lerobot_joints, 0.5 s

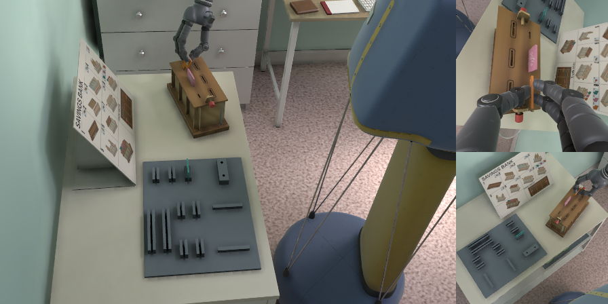R joints 80 65 -94 118 -47 2 109, 688 -221 976, 19 55 -81, 80 39 45, 0, tips 0 -11 175, 15 9 177, -15 9 177. Torso joints 789. Camera 466 1281 2110, 3 -69 -73, -99 -10 6
{"j1.pos": 80.1, "j2.pos": 65.0, "j3.pos": -93.6, "j4.pos": 118.2, "j5.pos": -47.3, "j6.pos": 2.3, "j7.pos": 108.6, "grip.pos": 0, "thumb_x.pos": 0.0, "thumb_y.pos": -10.9, "thumb_z.pos": 175.3, "index_x.pos": 15.2, "index_y.pos": 8.7, "index_z.pos": 177.5, "middle_x.pos": -15.2, "middle_y.pos": 9.3, "middle_z.pos": 176.7, "t1.pos": 789.0}

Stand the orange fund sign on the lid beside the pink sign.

{"j1.pos": 80.1, "j2.pos": 64.1, "j3.pos": -93.7, "j4.pos": 117.2, "j5.pos": -48.8, "j6.pos": 3.2, "j7.pos": 109.9, "grip.pos": 0, "thumb_x.pos": 0.0, "thumb_y.pos": 16.9, "thumb_z.pos": 159.6, "index_x.pos": 15.2, "index_y.pos": -14.2, "index_z.pos": 165.5, "middle_x.pos": -15.2, "middle_y.pos": -11.7, "middle_z.pos": 166.5, "t1.pos": 789.1}
